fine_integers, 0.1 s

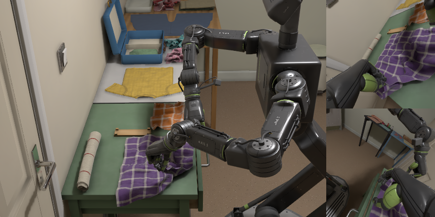R 328 69 895, -14 1 -99, 0 100 1, 45, tips 15 17 124, 24 77 125, 6 77 125, -10 40 66, -21 39 60. L 478 243 871, 2 0 -100, -82 57 -1, 0, tips 14 -41 125, 24 -49 125, 6 -47 126, -10 -40 58, -21 -40 53. Base. Camera 398 1498 1828, 4 -87 -50, -100 -3 -3
32766,6950,89452,75,-30060,-103,4509,1489,1667,12444,2359,7667,12511,616,7685,12525,-989,3988,6623,-2094,3866,5969,47754,24305,87091,-14483,27678,-69,0,1415,-4074,12513,2407,-4865,12521,606,-4701,12551,-982,-4041,5822,-2140,-3998,5299,0,0,0

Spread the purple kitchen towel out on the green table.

32776,6951,89458,75,-30060,-103,4492,1466,1615,12454,2341,7671,12586,618,7672,12524,-995,3979,6616,-2064,3864,5970,45767,25867,86124,-16393,26782,11,0,1605,-5579,11977,2136,-4103,12235,547,-4147,12260,-983,-4136,5628,-2119,-4048,5170,-8,17,-3
